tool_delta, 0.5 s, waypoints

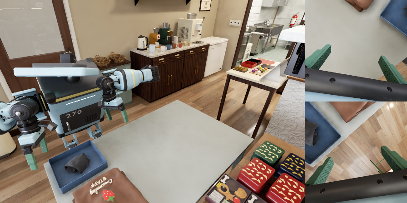R -458 549 469, 7 97 -24, 26 -25 -93, 110. L -187 550 732, 22 97 -12, -84 26 48, 110. Base. Camera 1649, 0 51 86, 100 0 0

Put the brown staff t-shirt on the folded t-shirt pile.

done
